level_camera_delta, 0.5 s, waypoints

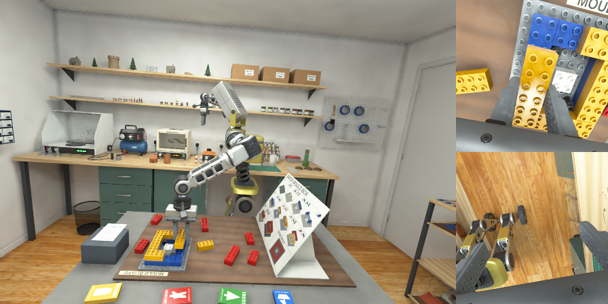R -192 96 1676, 0 100 0, -1 0 100, 110. L -146 477 723, 0 100 1, -100 0 -4, 30. Base. Camera 1379, 1 18 98, 100 -7 0

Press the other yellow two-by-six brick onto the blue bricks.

R500500500 L501507498500500500470
